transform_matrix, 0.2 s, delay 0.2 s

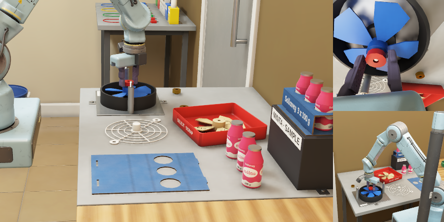R 464 263 71, -1 0 -100, 84 55 0, 39. Base. Camera 319 -1387 572, 14 93 -34, 99 -14 4
matrix: -0.548 0.836 -0.007 0.464 0.836 0.548 0.004 0.263 0.007 -0.004 -1.000 0.071; gripper: 0.039
base: 0.000 0.000 0.000

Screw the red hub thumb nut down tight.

matrix: -0.998 0.062 -0.007 0.449 0.062 0.998 0.002 0.271 0.007 0.001 -1.000 0.071
